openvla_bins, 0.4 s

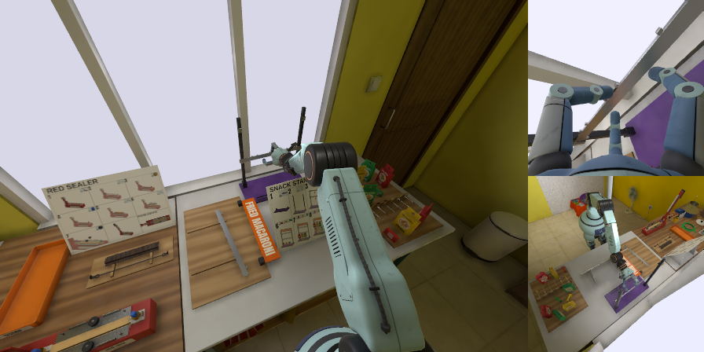R 44 -122 1025, -35 -30 89, 19 90 38, 69, tips 0 -13 134, 50 30 147, -49 26 148. Base. Camera 1578, 0 -75 -66

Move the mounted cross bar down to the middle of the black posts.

129 129 125 128 128 128 129 128 128 128 128 128 128 128 128 128 128 128 128
